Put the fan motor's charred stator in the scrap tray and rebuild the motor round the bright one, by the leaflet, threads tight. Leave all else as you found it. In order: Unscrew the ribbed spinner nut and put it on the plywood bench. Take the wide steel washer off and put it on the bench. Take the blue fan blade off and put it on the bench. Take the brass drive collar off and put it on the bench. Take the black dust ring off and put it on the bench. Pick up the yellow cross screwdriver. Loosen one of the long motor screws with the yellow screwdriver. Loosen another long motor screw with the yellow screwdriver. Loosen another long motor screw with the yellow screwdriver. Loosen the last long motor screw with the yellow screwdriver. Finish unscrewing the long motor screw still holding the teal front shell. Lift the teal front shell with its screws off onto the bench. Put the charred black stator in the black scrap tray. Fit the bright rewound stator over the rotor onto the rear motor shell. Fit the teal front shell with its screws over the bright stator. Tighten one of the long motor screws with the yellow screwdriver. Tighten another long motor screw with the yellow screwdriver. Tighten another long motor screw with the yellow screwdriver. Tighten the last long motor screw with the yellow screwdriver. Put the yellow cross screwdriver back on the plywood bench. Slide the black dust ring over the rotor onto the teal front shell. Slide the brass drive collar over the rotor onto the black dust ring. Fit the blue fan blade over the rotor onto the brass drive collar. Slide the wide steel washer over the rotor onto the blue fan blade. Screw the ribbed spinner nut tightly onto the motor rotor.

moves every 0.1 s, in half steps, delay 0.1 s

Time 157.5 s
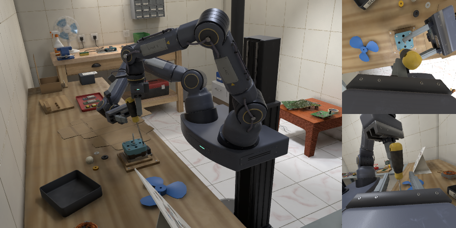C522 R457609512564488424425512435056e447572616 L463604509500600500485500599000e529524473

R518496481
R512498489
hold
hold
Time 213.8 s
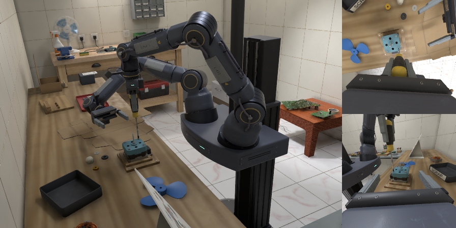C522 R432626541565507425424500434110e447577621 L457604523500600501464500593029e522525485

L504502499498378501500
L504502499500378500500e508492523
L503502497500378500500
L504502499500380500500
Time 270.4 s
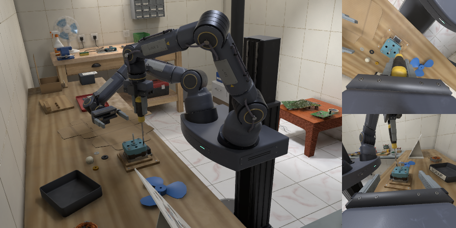C522 R432626542565507424424500435110e448579623 L464604510500600500594500467029e529524472

L500502500500380500500
L501502498500382500500
L501502498502380499500
L501502498502380499500
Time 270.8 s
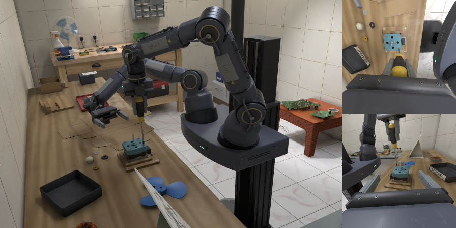C522 R432626542565507424424500435110e448579623 L463604510500600500585500552029e531522477

L501502498500380500500
L501502498500380500500
L503502497500378500500
L503502497500378500500
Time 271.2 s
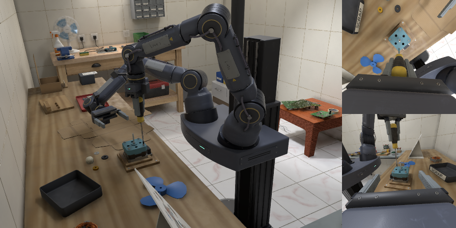C522 R432626542565507424424500435110e448579623 L463604510500600500513500599029e532520483

L503502497500380500500
L503502497500380500500
L505502497500380500500
L506502498500378500500
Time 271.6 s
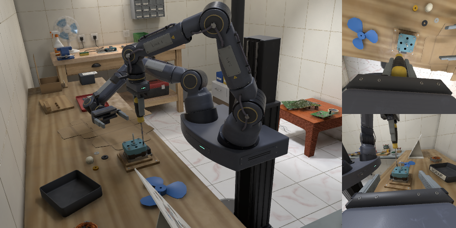C522 R432626542565507424424500435110e448579623 L463604509500600500432500573029e534518488

L506502498500380500500
L506502498500380500500
L506502498500382500500
L506502498500380500500
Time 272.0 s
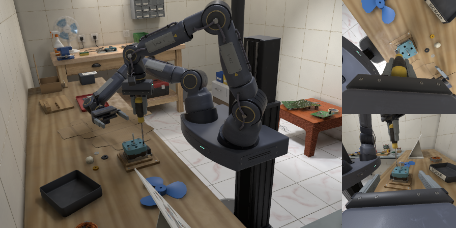C522 R432626542565507424424500435110e448579623 L464604509500600500400500493029e536517494

L504502501500388500500
L504502499500428500500
L504502499500474500500
hold
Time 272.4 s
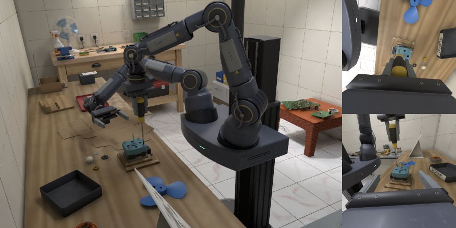C522 R432626542565507424424500435110e448579623 L464604509500600500417500444029e537517499

hold
L504492499
L504482499500506500500
L499478498500532500500
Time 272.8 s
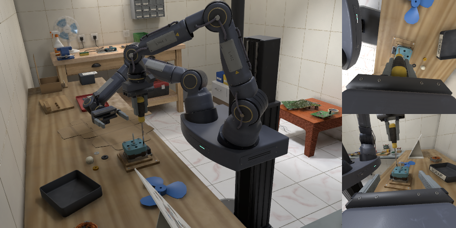C522 R432626542565507424424500435110e448579623 L464603509500600500417500445029e537517498

L495484495500564500500
L492492494500588500500
L490496494501600502500
L490498494501610502500
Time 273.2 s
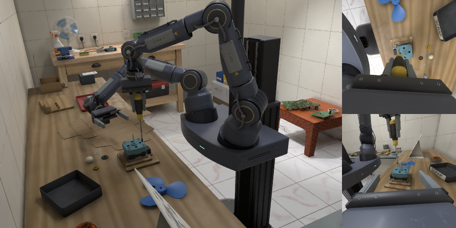C522 R432626542565507424424500435110e448579623 L462601509500600500400500501029e536517494

L490498492500610500500
L490500492500610500500
L490500494500610500500
L492498494500608500500
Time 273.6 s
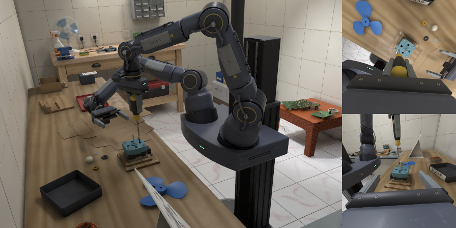C522 R432626542565507424424500435110e448579623 L460601507500600500425500567029e533519489

L492498494500608500500
L490498494500608500500
L490498494500610500500
L490498492500612500500
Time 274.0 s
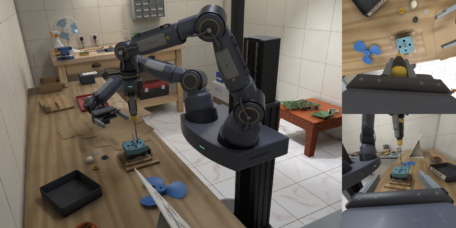C522 R432626542565507424424500435110e448579623 L457601506500600500508500600029e529521482

L492500494500610500500
L490498494501610502500
L490498494501610502500
L490498494500610500500
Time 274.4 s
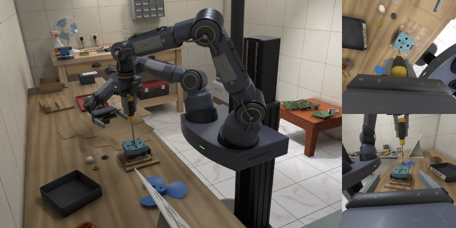C522 R432626542565507424424500435110e448579623 L454601505500600500578500563029e526524477

L490500494500610500500
L492498494500610500500
L492498494501610502500
L492500494501610502500
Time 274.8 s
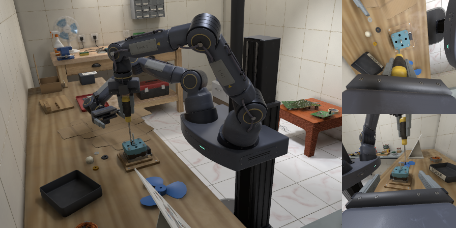C522 R432626542565507424424500435110e448579623 L452601504500600500599500487029e523528472

L495500495500610500500
L497500497500610500500
L499500498500612500500
L501500498501612502500
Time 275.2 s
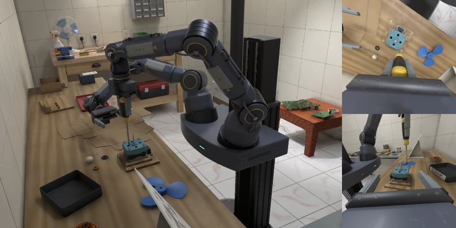C522 R432626542565507424424500435110e448579623 L450601503500600500558500418029e520531468

L502500499501606502500
L504500499500598500500
L504500499500588500500
L502500499500562500500
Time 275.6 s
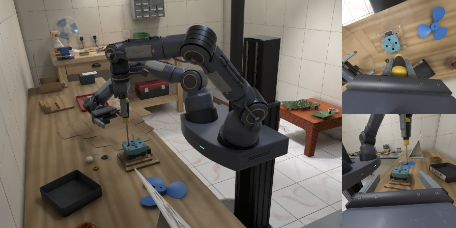C522 R432626542565507424424500435110e448579623 L450601503500600500488500401029e518535464

L502500499500538500500
L502500499500518500500
hold
L504498499
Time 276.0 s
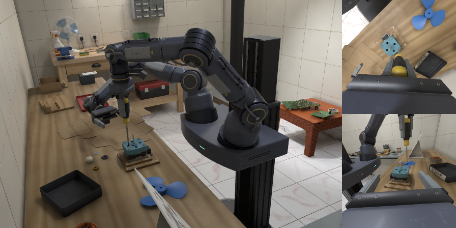C522 R432626542565507424424500435110e448579623 L450602503500600500470500404029e517536463

hold
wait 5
L504504499
L504510499
L504512499500502500500
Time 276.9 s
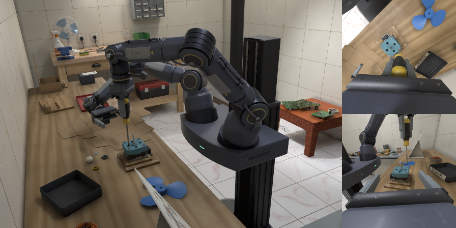C522 R432626542565507424424500435110e448579623 L450603503500600500471500404029e517536463

L502510499500494500500
L502506499500452500500
L502504499500406500500
L502504501500382500500
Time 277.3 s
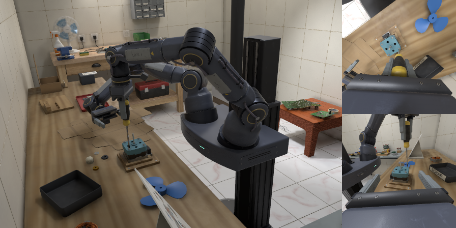C522 R432626542565507424424500435110e448579623 L450604503500600500504500400029e518534464

L502504501500380500500
L502504501500382500500
L502504499500378500500
L502504499500378500500
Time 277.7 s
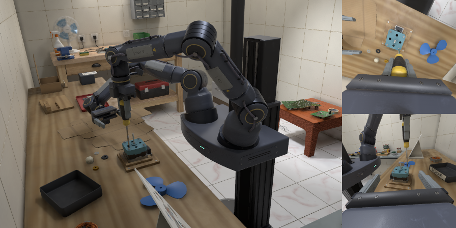C522 R432626542565507424424500435110e448579623 L450604504500600500572500431029e519531468

L502504499500378500500
L502504499500380500500
L500504500500380500500
L500504500500382500500
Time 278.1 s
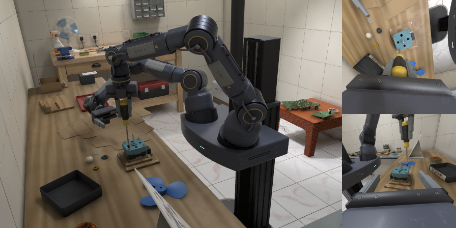C522 R432626542565507424424500435110e448579623 L450604504500600500597500524029e521528475

L501504498502378499500
L501504498502378499500
L501504498500380500500
L502504499500380500500
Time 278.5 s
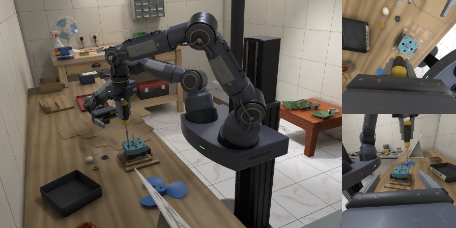C522 R432626541565507424424500435110e448579623 L449604503500600500544500590029e522525481

L503504497500378500500
L503504497500378500500
L503504497500380500500
L503504497500380500500
